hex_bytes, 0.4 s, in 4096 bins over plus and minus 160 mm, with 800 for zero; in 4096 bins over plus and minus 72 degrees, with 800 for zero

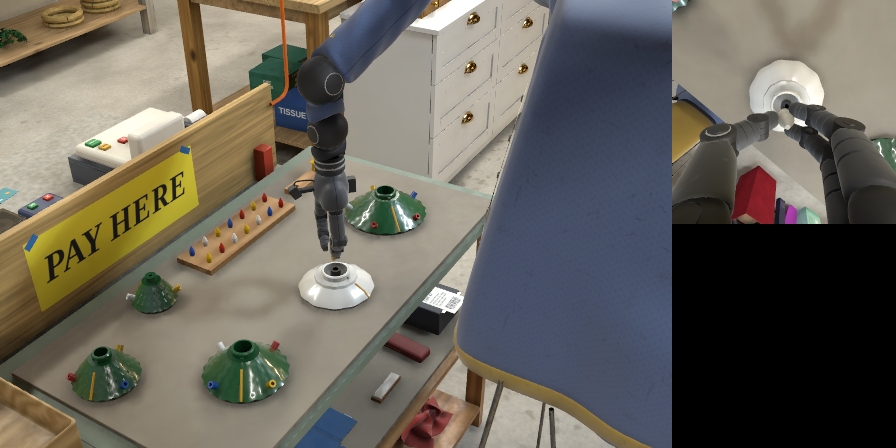R -35 944 1387, 1 100 -1, -21 1 98, 8, tips 0 -17 176, 15 16 178, -15 12 177. Base. Camera 1070, -2 54 84, 100 3 0

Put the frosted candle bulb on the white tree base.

8038088287F5807800FFF800800800800800800800800800800800800
